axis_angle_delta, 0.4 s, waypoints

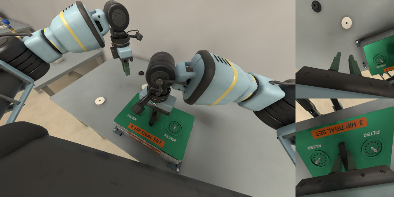R 390 38 934, -6 0 -100, 27 96 -1, 16. L 563 220 1000, -1 1 -100, -77 -64 0, 26. Base. Camera 194 18 1288, 61 16 -78, 25 -97 0

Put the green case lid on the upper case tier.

right position: 0.1 0.1 -0.6; rotation: 0.37 -0.93 -0.01 2.3; gripper: 0.0
left position: 0.0 0.0 0.0
base: 0.0 0.0 0.0
